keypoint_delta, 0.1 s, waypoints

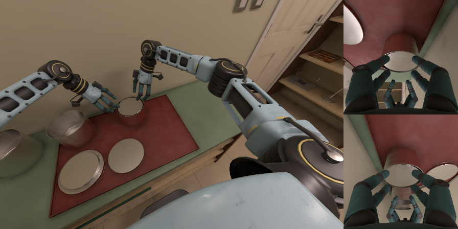R -162 412 459, -39 91 -18, 41 0 -91, 45, tips 18 -31 131, 19 30 131, -19 31 131, -19 -31 131. L -280 414 394, 42 88 23, -48 0 88, 45, tips 18 31 131, 19 -30 131, -19 -31 131, -19 31 131. Base. Camera 565, 0 78 62, 100 0 0

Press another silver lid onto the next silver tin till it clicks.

R500497500499501504503501496t500500500i500500500m500501500r500500500 L500497500498501503502501495t500500500i500499500m500500500r500500500 B500500500
